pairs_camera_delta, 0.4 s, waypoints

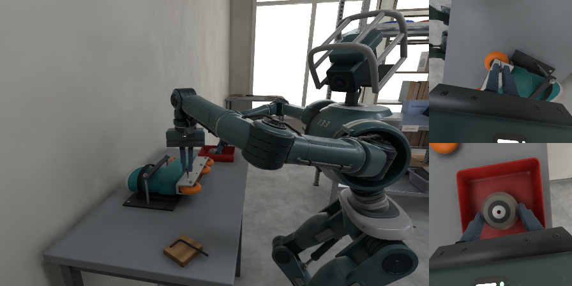R 10 49 1206, -50 81 30, 7 -31 95, 67. L -84 75 716, 1 95 30, -100 1 -2, 9. Base. Camera 438, -1 -95 -30

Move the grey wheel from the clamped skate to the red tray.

R: position x=+0 y=+7 z=+2 rotation rx=+0.0 ry=-0.5 rz=-0.1 grip=-10 | L: position x=+0 y=+0 z=+0 grip=-9 | base forward=+0 left=+0 turn_left=+0.0
